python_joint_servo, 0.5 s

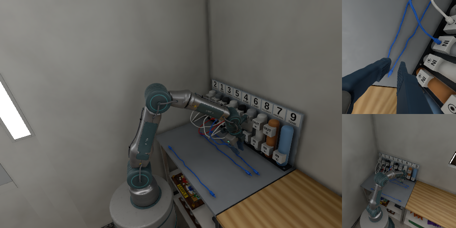R joints 15 17 106 11 41 60, 582 -116 131, 31 5 -95, 94 12 31, 21. Torso joints 38. Base. Camera -55 -765 867, 33 82 -48, 89 -43 -13
arm.servo_j([0.265, 0.293, 1.859, 0.200, 0.709, 1.040])
arm.gripper.move(0.021)
torso.move(0.038)
base.move(0.000, 0.000, 0.000)

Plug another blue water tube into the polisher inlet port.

arm.servo_j([0.370, 0.362, 1.936, 0.207, 0.570, 1.034])
